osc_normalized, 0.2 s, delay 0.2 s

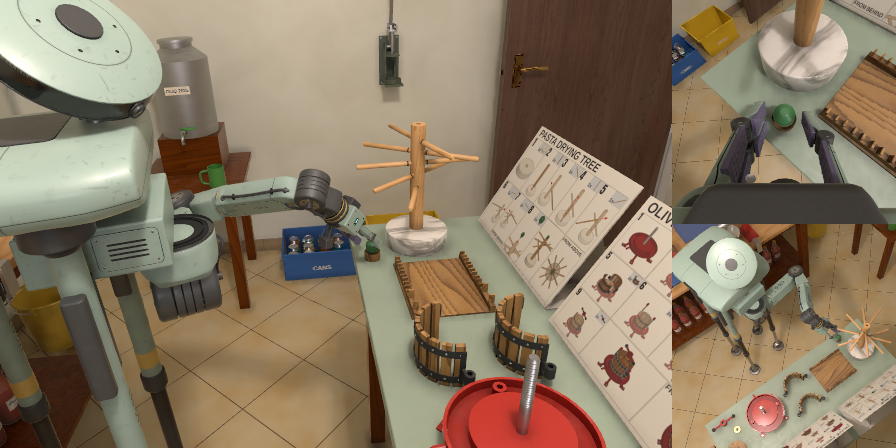R 642 235 65, 58 32 -74, 49 -87 0, 46. Base. Camera 302 -783 648, 22 86 -45, 96 -28 -5

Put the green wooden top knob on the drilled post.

[0.009, 0.006, -0.013, 0.000, 0.000, 0.000, 0.23, 0.000, 0.000, 0.000]
